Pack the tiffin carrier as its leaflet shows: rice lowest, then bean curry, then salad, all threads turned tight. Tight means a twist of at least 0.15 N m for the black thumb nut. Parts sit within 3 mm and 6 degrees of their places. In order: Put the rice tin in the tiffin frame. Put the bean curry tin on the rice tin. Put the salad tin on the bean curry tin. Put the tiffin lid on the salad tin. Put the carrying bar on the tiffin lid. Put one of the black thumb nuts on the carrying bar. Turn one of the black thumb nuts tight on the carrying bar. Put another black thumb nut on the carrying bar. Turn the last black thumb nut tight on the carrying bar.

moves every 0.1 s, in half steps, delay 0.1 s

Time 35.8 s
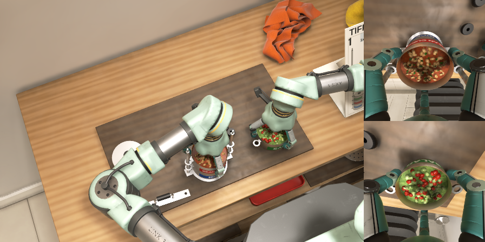C564 R563790384500600501599500513094t500443647i547527647m453527646e633726389 L515777362500600500560500580104t500561647i551471647m447470647e461727318

R500476497 L500478497m492495500
R500450497 L500456497t500506500
R497414497 L500422497
R493384496500502500500e490438512 L500396497i501499500
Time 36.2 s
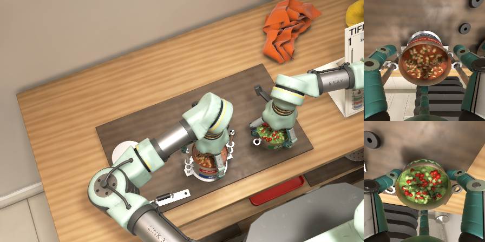C564 R563783384500600501599500513094t500443647i547527647m452527646e633722390 L515771362500600500561500579121t500569647i559467647m440466647e460723319

R486366491500506500500 L501378499
R479360487500510500500 L496374498501500499500
R472360485500512500500 L470388501506502492500e479444484
R468360484500512500500 L436412503515504483500e452474446
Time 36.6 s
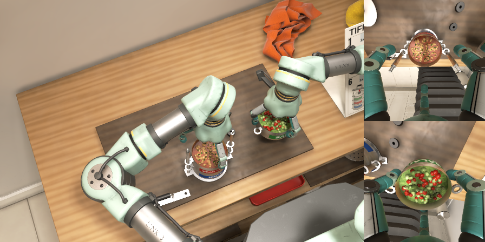C564 R560761382500600501600500508094t500443647i547527647m453527646e629709392 L514751362501600501561499579121t500569647i559466647m440466647e459709320

R452370476499512499500 L407450503523506475500
R434386466499514499500 L391486504528508471500
R409416454499514499500 L388516504531510468500
R391450446500514500500 L392536506530510468500
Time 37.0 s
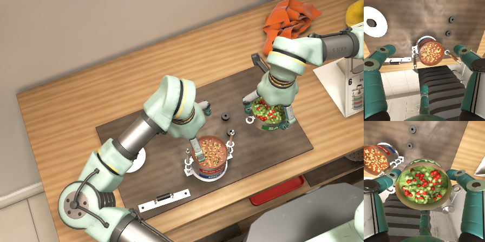C564 R547740376501600500600499500094t500443647i547527647m453527646e617695391 L495747364520596517563474573121t500569647i559466647m440466647e447714303

R380480440500514500500 L402556505532510470500
R377492440501514501500 L409568506532508470500
R378498442501512501500e371506457 L412576506533508471500
R388502446501512501500 L414578505535508470500
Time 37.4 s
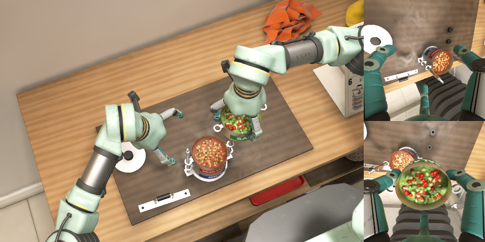C564 R528739368501600500600499492094t500443647i547527647m452527646e594693385 L481757365536588531560453564121t500569647i559466647m440466647e441727283

R413510455 L414580505535506470500
R443516469500506500500 L414580505533506471500
R474514484 L416578505535506473500
R492506494500502503500i487491499m514494500 L423574507533506474500
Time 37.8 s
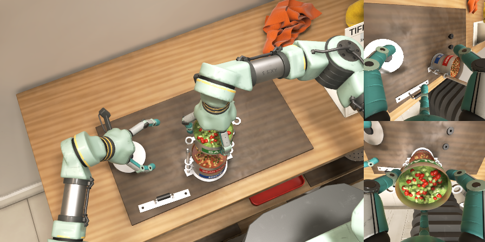C564 R515742362501600500599499488094t500443647i547527647m452527646e582695380 L464772367554570546551429548121t500569647i559466647m440466647e442737271

L436560505527504479500
L455544505520502486500
L476522501512500492500
L493510498506500497500
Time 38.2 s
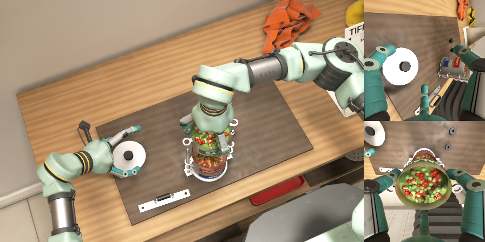C564 R515742362500600500599500488094t500443647i548526647m453527647e582696380 L456779368561559553544419539121t500569647i559466647m440466647e445743270

L500500497
hold
hold
Ri486493499m513492499
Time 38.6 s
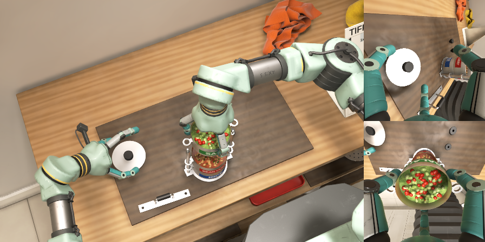C564 R515742362500600500599500488094t500443647i548526647m453527647e582696380 L456780368561559553545419539121t500569647i559466647m440466647e445743270

hold
R504496499 L504496499
R506496500 L506496500
hold
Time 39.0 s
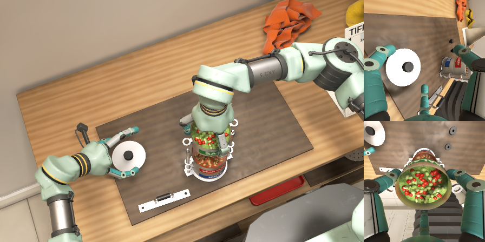C564 R515742362500600500599500488094t500443647i547526647m453527647e582696380 L456780368561559553545419539121t500569647i559466647m440466647e445743270

hold
hold
hold
R504514496 Lt500491500i494504500m507503500
R504532496 Lt500487500i491505500m510505500
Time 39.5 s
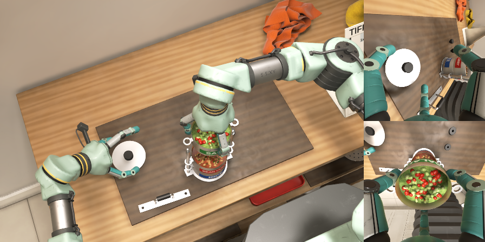C564 R515742362500600500599500488094t500443647i547526647m453527647e582696380 L456780368561559553545419539121t500569647i559466647m440466647e445743270

R504550496 Li491505500m510505500
R504556499 Lt500494500i491505500m510506500
R504554499500500500500 Lt500497500i490505500m510506500
R504544499 Lt500496500i490505500m510506500
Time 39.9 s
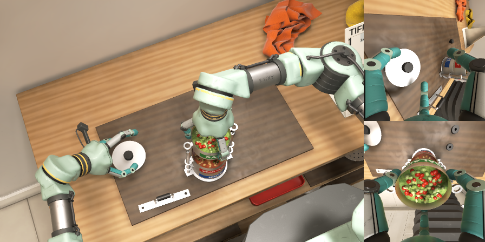C564 R515751362500600500599500488094t500443647i547526647m453527647e582703380 L456780368561559553545419539094t500556647i548472647m453473647e445743270

R503526497 Lt500494500i490506500m510506500
Lt500492500i490506500m510506500
Lt500492500i496503500m504503500
Lt500489500i495503500m504502500
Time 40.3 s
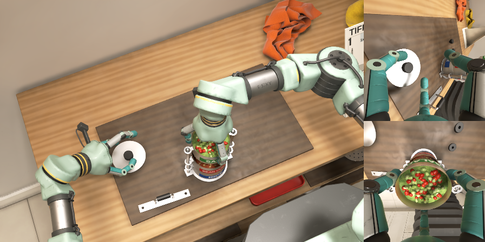C564 R515756361500600500599500488094t500443647i547526647m453527647e582705381 L456780368561559553545419539069t500547647i536479647m465480647e445743270

Lt500498500i495503499m505502499
Lt500495499i489506498m510506498
Lt500499500i499501500m501501500
Lt500494499i496502499m503502499
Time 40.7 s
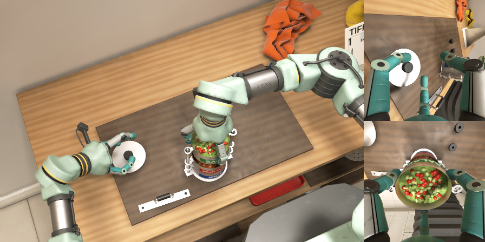C564 R515756361500600500599500488094t500443647i547526647m453527647e582705381 L456780368561559553545419539056t500541646i529483646m471483646e445743270

R503498500 Lt500497501i504497501m495497501
Lt500498500
R503500500
R504502499 Li502499500
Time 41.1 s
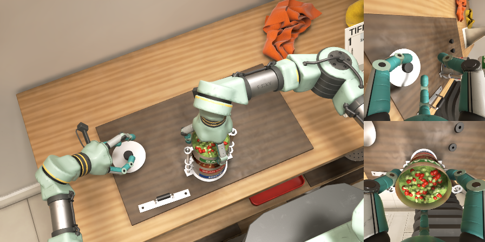C564 R515756362500600500599500488094t500443647i547526647m453527647e582706381 L456780368561559553545419539059t500538647i532481647m467481647e445743270

R504506499
R504508499
R504508499
R504508499
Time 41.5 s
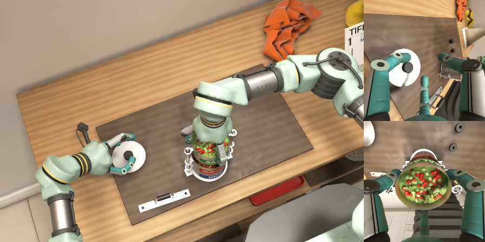C564 R515758362500600500599500488094t500443647i547526647m453527647e583707381 L456780368561559553545419539060t500538646i533481647m467481647e445743270

hold
hold
hold
hold
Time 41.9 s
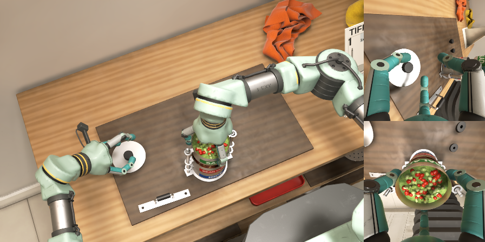C564 R515759362500600500599500488094t500443647i547526647m453527647e583707381 L456780368561559553545419539060t500538646i533481647m467481647e445743270

R501510499
R501522499e496526496
R501530499
R503524497
R503518497
